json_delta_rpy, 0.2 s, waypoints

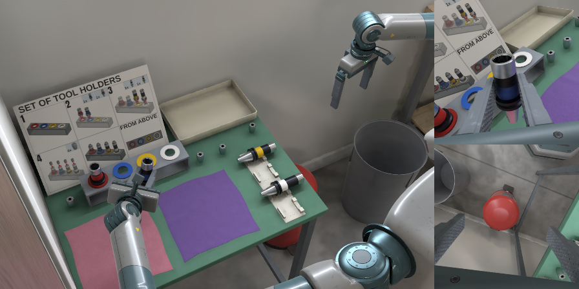R 527 -283 209, 0 0 -100, 0 100 0, 128. L 712 373 157, 61 -64 -46, -76 -64 -12, 34. Base. Camera -102 800 1366, 49 -42 -77, -64 -77 1

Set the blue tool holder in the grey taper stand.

{"right": {"position": {"x": -0.1, "y": -0.1, "z": 0.1}}, "left": {"position": {"x": 45.3, "y": 47.5, "z": 13.5}, "rotation": {"roll": -10.8, "pitch": -3.0, "yaw": 6.8}, "grip": 0.18}}
